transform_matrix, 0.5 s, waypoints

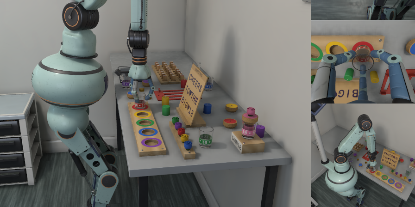R 209 -194 62, 0 0 -100, 50 86 0, 42, tips 0 -29 146, 25 14 146, -25 14 146. Base. Camera 41 -1600 594, 15 92 -37, 99 -16 1
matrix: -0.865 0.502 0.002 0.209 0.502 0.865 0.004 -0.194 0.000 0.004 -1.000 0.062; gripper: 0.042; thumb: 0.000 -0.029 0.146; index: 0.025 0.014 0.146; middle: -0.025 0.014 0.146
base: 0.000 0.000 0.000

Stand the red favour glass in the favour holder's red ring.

matrix: -0.865 0.502 0.006 0.209 0.502 0.865 0.003 -0.194 -0.004 0.005 -1.000 0.060; gripper: 0.051; thumb: 0.000 -0.035 0.146; index: 0.030 0.017 0.147; middle: -0.030 0.017 0.147
